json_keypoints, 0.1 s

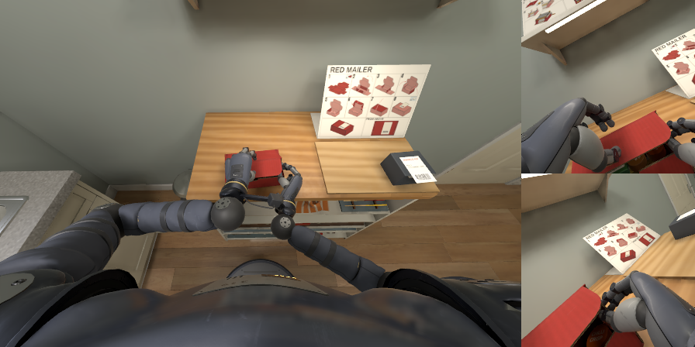R 486 -76 963, 88 40 -25, 45 -88 18, 0, tips 15 41 125, 24 57 126, 6 54 124, -10 43 56, -22 41 51. L 446 26 1036, 57 -20 -80, -82 -9 -56, 32, tips 15 -24 124, 24 -70 126, 6 -71 125, -10 -40 66, -21 -39 59. Base. Head 0 57. Camera 118 0 1496, 54 0 -84, 0 -100 0
{"right": {"points": [380.1, -124.2, 992.5, 481.4, -67.3, 961.0, 490.4, -84.8, 964.6], "thumb": [15.2, 40.6, 124.7], "index": [24.1, 56.7, 125.8], "middle": [5.8, 53.8, 124.4], "ring": [-10.0, 42.8, 55.6], "little": [-21.9, 41.5, 50.6]}, "left": {"points": [378.0, 49.9, 1132.4, 424.5, 23.5, 1021.9, 467.3, 28.3, 1050.9], "thumb": [15.2, -23.7, 124.4], "index": [23.7, -70.3, 125.6], "middle": [6.4, -70.9, 124.9], "ring": [-9.6, -40.0, 65.7], "little": [-21.1, -38.7, 59.3]}, "base": [0.0, 0.0, 0.000], "head": [-0.002, 0.998]}

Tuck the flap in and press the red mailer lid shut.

{"right": {"points": [382.0, -123.7, 988.8, 482.5, -66.5, 955.3, 491.6, -83.8, 959.0], "thumb": [10.9, 51.7, 120.5], "index": [22.8, 49.5, 123.5], "middle": [5.8, 54.8, 125.3], "ring": [-10.2, 43.0, 55.4], "little": [-21.5, 41.5, 50.5]}, "left": {"points": [379.9, 50.1, 1131.6, 425.9, 23.6, 1020.8, 469.3, 28.5, 1050.1], "thumb": [15.9, -23.0, 124.5], "index": [23.8, -70.4, 125.6], "middle": [6.4, -70.8, 124.9], "ring": [-9.6, -39.9, 65.7], "little": [-20.4, -38.8, 58.5]}, "base": [-0.1, 0.0, 0.000]}
